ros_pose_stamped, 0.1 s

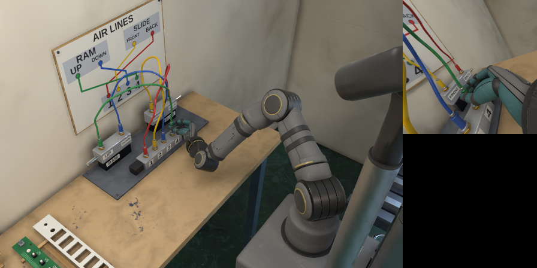R 635 -90 939, 97 17 -14, 18 -98 2, 8, tips 13 28 105, 18 49 105, 4 49 105. Base. Camera -116 695 1900, 46 -57 -68, -78 -62 0
pose: {position: {x: 0.6352, y: -0.0902, z: 0.9391}, orientation: {x: -0.751, y: -0.075, z: -0.654, w: 0.050}}
gripper: {position: 0.0082}
thumb: {thumb_x: 0.0128, thumb_y: 0.0282, thumb_z: 0.1046}
index: {index_x: 0.0176, index_y: 0.0489, index_z: 0.1055}
middle: {middle_x: 0.0039, middle_y: 0.0491, middle_z: 0.1053}
base: {forward: 0.0000, left: 0.0000, turn_left: 0.000}

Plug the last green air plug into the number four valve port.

pose: {position: {x: 0.6354, y: -0.0904, z: 0.9329}, orientation: {x: -0.751, y: -0.075, z: -0.654, w: 0.050}}
gripper: {position: 0.0000}
thumb: {thumb_x: 0.0154, thumb_y: 0.0487, thumb_z: 0.0968}
index: {index_x: 0.0169, index_y: 0.0372, index_z: 0.1008}
middle: {middle_x: 0.0034, middle_y: 0.0425, middle_z: 0.1022}
base: {forward: 0.0000, left: -0.0001, turn_left: 0.000}
